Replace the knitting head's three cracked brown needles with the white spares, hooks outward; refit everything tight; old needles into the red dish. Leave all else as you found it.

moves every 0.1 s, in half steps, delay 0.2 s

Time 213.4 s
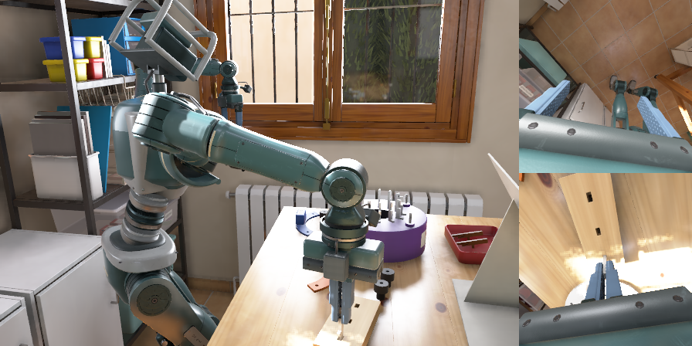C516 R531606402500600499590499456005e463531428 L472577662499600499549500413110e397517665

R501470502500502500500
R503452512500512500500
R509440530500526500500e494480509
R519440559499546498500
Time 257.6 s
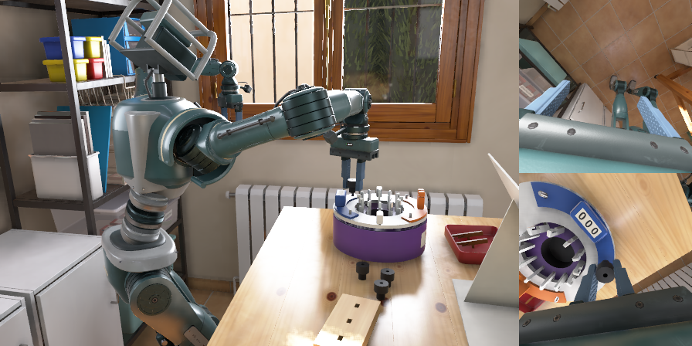C516 R557591520500600501423499564026e523533454 L472577662499600499549500413110e397517665

R504504502
hold
R504504500
R503504498
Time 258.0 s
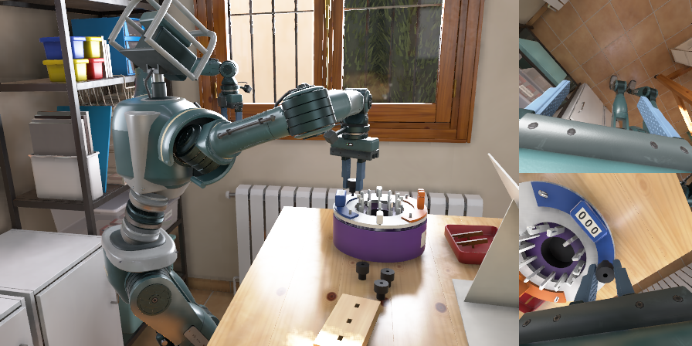C516 R557591520499600501423499564026e523532454 L471577662500600499549500413110e397517665

R502502496
R501504494
hold
R497504495
R493504497
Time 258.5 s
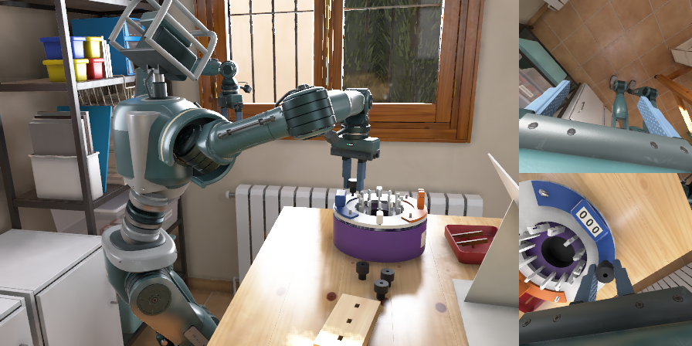C516 R558591520499600501423499564026e523533454 L472577663499600499549500413110e397517665

R496504500
R497504502
R498504504
R499504506
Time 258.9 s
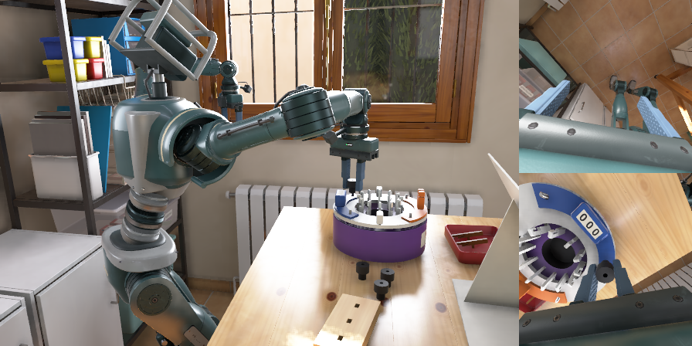C516 R557591520500600501423499564026e523533453 L472577662499600499549500413110e397517665

R499504506
R502504506
R505504504
hold
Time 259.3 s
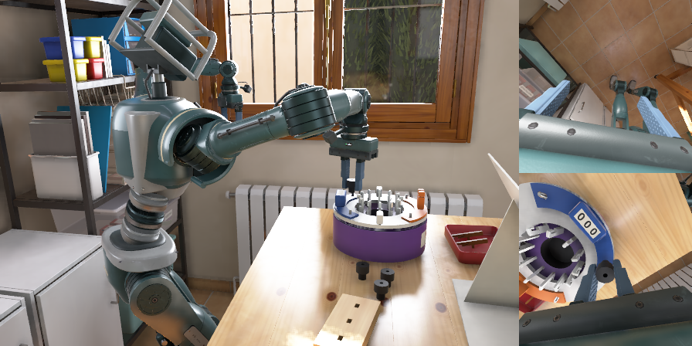C516 R557591520499600501424499564026e523532454 L472577662500600499549500413110e397517665

R504502500
R506504498
R508504497
R502500499
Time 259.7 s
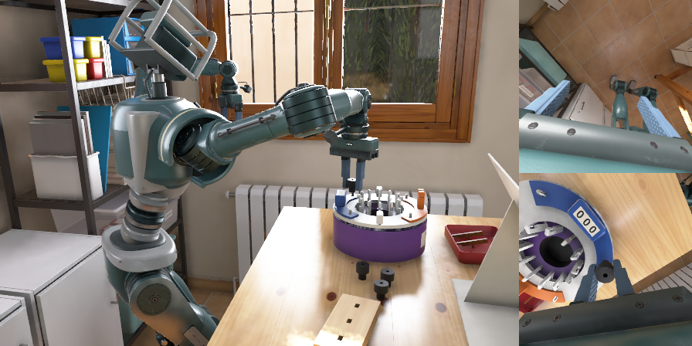C516 R557591521499600501423499564026e523532454 L472577662500600499549500413110e397517665

R499500498
R497502499
R498504501
R500504500
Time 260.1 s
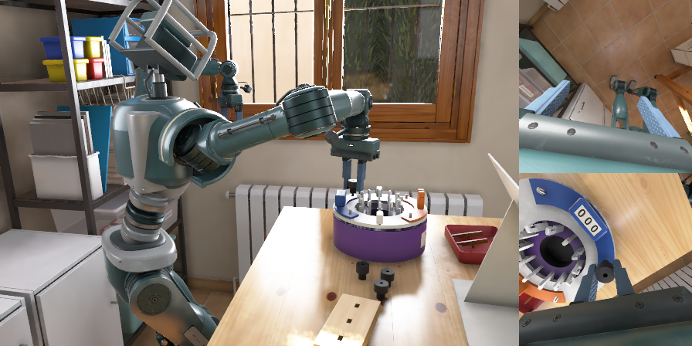C516 R558591521499600501423499564026e523532454 L472577662499600499549500413110e397517665

R500504500
R500504500
R500504500
R500504500
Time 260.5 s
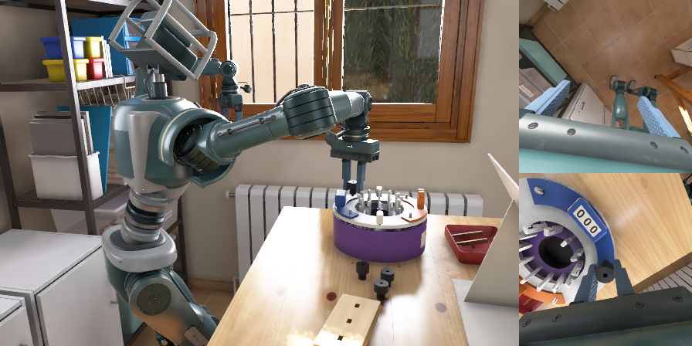C516 R558592521499600501423499564026e523532454 L472577662499600499549500413110e397517665

R500506500
R500508500500500500504
hold
R500506500
R500506500499500503500
R500504500
hold
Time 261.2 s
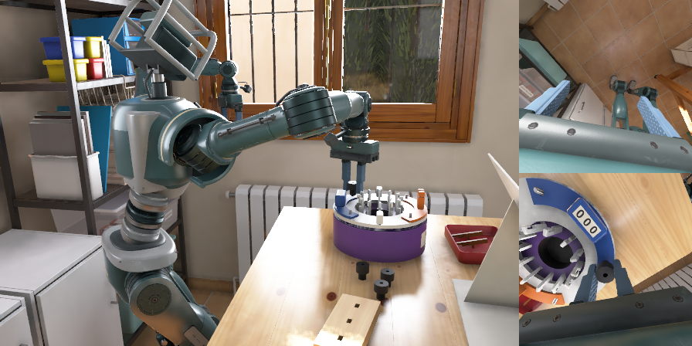C516 R558592520499600501423499564026e523532454 L472577662500600499549500413110e397517665

R500500500500500500500
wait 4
R500500500500546500500
R500500500499592498500
R500500500499606498500
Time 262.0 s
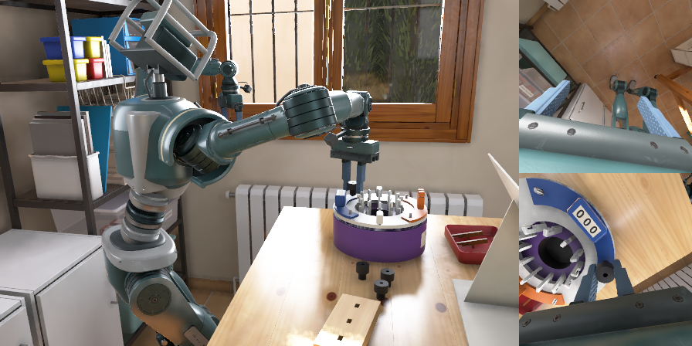C516 R558592520499600501426499568026e523532454 L472577662499600499549500413110e397517665

R500500500497606499500e499492503
R500500500496608498500
R500500500496608498500
R500500500496608498500
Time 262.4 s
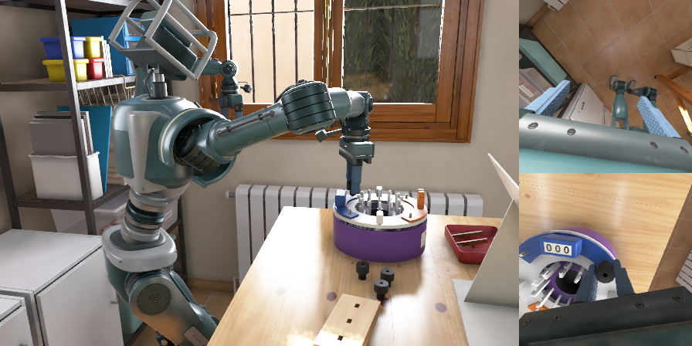C516 R558592520498600501498499600026e523530455 L472576662499600500549500413110e397517665

R501500502496608498500e497486507
R501500502496608498500
R501500502496608498500
R501500502497608499500e498486508
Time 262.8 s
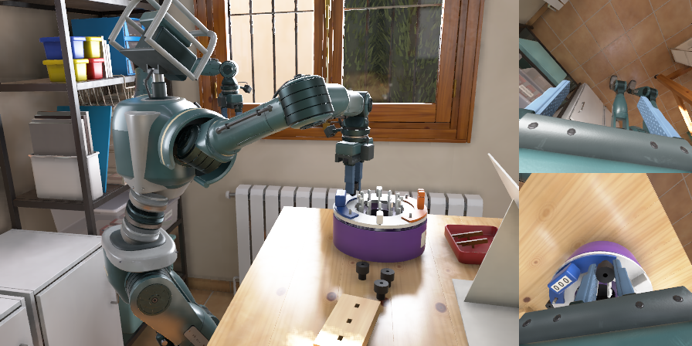C516 R558592520499600501572499570026e522528455 L472577662499600499549500413110e397517665

R501500502497608499500
R501500502497608499500
R501500502497608499500
R501500502499610498500
